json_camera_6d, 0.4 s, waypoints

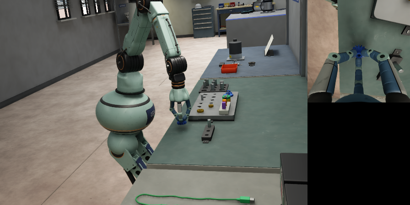R 127 73 1595, 11 95 30, 80 9 -59, 13, tips 0 -14 146, 13 8 146, -13 7 146. Base. Camera 572, -11 -95 -29
{"arm": {"position": [0.127, 0.073, 1.595], "rotation": [0.584, -0.301, 0.754, 0.804, 0.092, -0.587], "gripper": 0.013, "thumb": [0.000, -0.014, 0.146], "index": [0.013, 0.008, 0.146], "middle": [-0.013, 0.007, 0.146]}, "base": [0.000, 0.000, 0.000]}

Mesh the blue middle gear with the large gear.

{"arm": {"position": [0.172, 0.029, 1.635], "rotation": [0.584, -0.301, 0.754, 0.805, 0.093, -0.586], "gripper": 0.000, "thumb": [0.000, -0.006, 0.142], "index": [0.004, 0.003, 0.141], "middle": [-0.005, 0.003, 0.142]}, "base": [0.000, 0.000, 0.000]}
